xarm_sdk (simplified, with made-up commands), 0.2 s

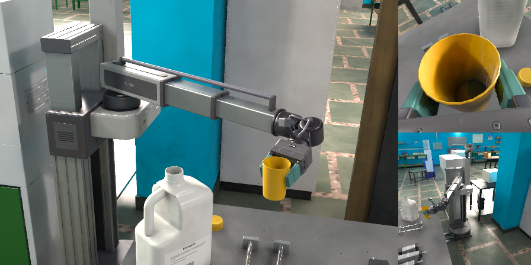R 663 -509 190, -44 -82 -37, -88 47 -1, 66. Base. Camera 684 -1627 773, -18 90 -39, 98 21 2
arm.set_servo_cartesian([662.9, -508.6, 189.6, -179.1, -68.5, -118.9])
arm.set_gripper_position(595)
base.move(0.0, 0.0, 0.0)

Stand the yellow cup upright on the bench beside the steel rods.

arm.set_servo_cartesian([662.9, -508.7, 161.7, -179.1, -68.5, -118.9])
arm.set_gripper_position(572)
base.move(0.0, -0.1, 0.0)
